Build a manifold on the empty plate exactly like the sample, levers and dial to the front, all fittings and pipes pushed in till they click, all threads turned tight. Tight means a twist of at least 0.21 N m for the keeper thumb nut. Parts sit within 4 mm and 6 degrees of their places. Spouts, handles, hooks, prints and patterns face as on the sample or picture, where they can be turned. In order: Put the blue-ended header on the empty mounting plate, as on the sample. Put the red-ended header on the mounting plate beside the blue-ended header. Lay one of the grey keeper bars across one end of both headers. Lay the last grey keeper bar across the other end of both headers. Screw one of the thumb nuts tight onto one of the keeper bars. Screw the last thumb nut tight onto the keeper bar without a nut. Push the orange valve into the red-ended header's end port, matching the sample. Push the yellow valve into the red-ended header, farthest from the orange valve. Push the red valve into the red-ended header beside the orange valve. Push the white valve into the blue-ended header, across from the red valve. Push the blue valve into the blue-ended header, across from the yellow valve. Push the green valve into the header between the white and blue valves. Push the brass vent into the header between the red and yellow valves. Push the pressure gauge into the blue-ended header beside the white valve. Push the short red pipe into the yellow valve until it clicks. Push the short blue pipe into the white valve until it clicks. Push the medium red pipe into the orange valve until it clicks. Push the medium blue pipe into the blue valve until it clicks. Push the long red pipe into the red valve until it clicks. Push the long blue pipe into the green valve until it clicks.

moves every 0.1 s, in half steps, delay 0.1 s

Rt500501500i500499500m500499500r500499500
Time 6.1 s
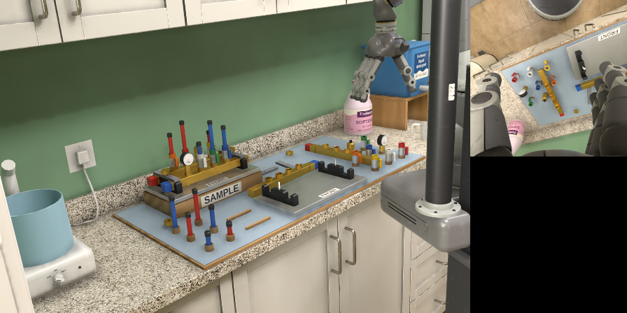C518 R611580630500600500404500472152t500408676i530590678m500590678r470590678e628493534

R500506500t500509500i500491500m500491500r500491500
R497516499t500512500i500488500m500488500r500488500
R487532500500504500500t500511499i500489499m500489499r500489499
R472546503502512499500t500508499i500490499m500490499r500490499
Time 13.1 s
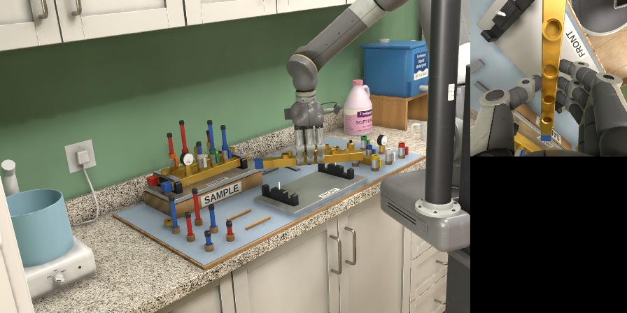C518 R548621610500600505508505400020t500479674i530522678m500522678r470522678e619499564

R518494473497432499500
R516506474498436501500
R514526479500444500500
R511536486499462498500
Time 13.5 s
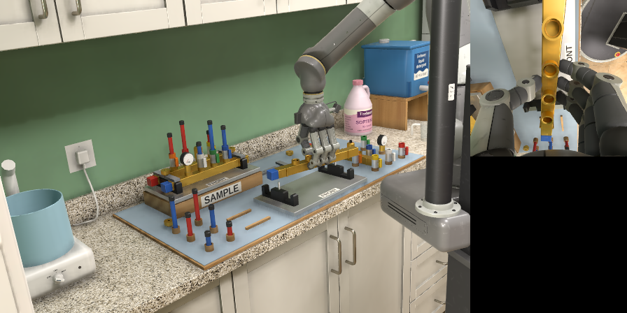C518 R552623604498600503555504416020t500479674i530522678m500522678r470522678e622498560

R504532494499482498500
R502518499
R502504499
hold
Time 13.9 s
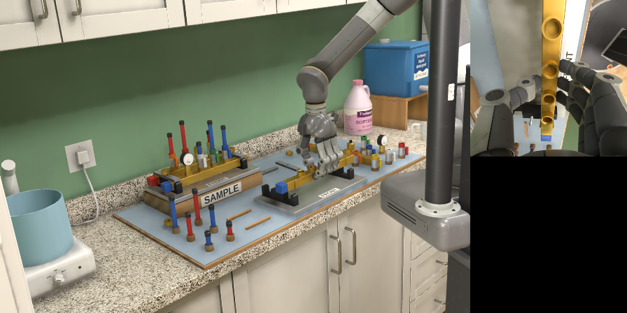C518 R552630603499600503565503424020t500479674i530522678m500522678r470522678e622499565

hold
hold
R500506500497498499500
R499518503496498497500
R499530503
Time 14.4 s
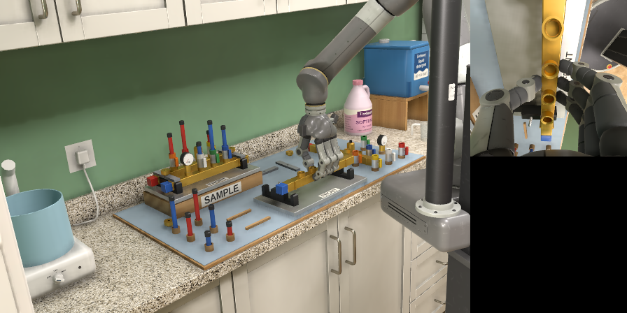C518 R552631603499600501566502425020t500479674i530522678m500522678r470522678e622500566

R500532500
R501526497500498500500
R500516500
R501504502
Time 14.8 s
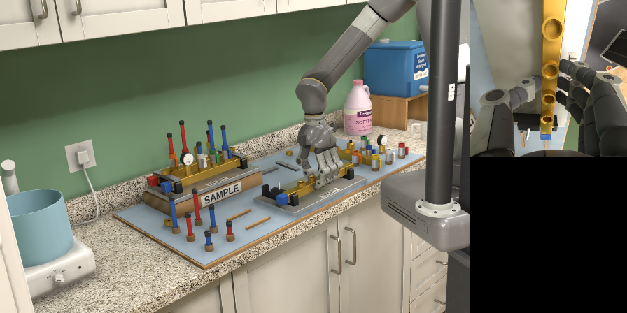C518 R552638603500600501566500425020t500479674i530522678m500522678r470522677e620503573

hold
hold
R500502500t500520492i500486495m500486495r500487495
Rt500507498i500495499m500495499r500495499
Rt500499500i500501500m500501500r500501500
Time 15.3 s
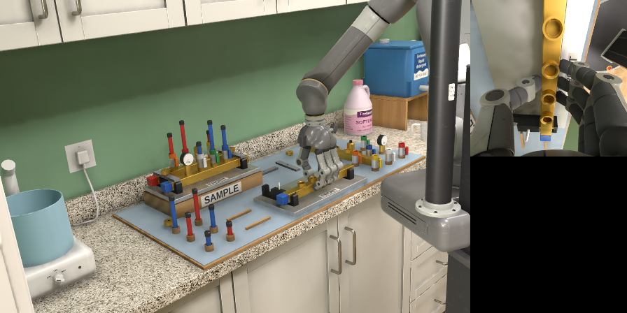C518 R552639603500600501566501425020t500479674i530522678m500522678r470522677e620503574

Rt500498500i500502500m500502500r500502500
Rt500497500i500503500m500503500r500503500
Rt500496500i500504500m500504500r500504500
Rt500493501i500505500m500505500r500505501
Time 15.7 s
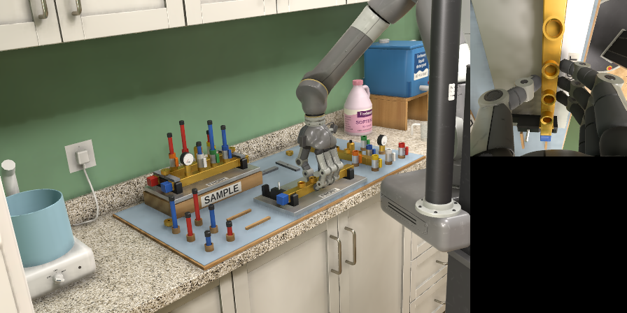C518 R552639603500600501566501425025t500476675i530525678m500525678r470524678e620503574

R500500500
Rr500502500
hold
R500498500t500498500
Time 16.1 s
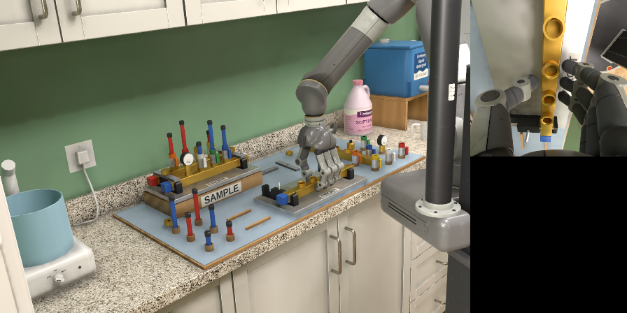C518 R552639603500600501566501425036t500470676i530529678m500529678r470529678e619503574

R500488500
R501472502500502500500
R505448509500506500500
R510432524500512500500
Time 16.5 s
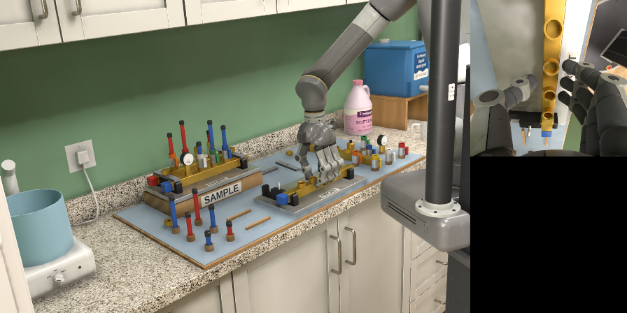C518 R552635604500600501565501424038t500469676i530530678m500529678r470529678e620502572

R521448554498530501500
R530476586498546501500
R535492604500552500500
R536494603500554500500
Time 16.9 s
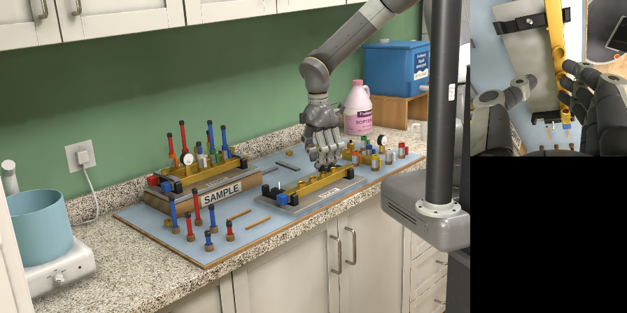C518 R557625618499600500544501410038t500468676i530530678m500530678r470529678e624500568

R537494600500554500500
R536496603500554500500
R536496603500554500500
R535496601502554499500
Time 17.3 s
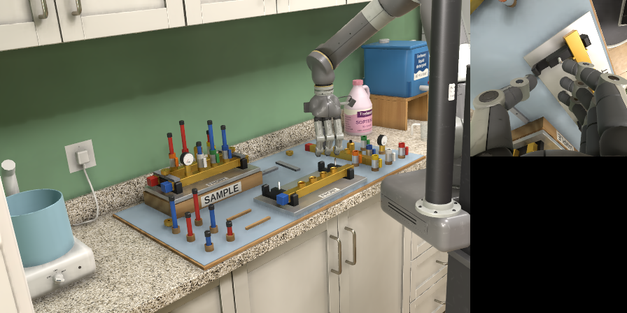C518 R566624640499600500504500400038t500468676i530530678m500530678r470529678e625505578

R535496599502552499500
R535496601500552500500
R536496603500554500500
R535496601502554499500
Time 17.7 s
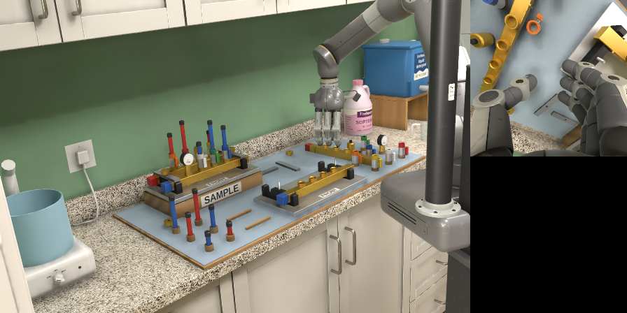C518 R572623660499600499469499405038t500468676i530530678m500530678r470529678e625511588

R534498597502552499500
R534506593502550499500
R527532576502540499500
R517554552503526501500
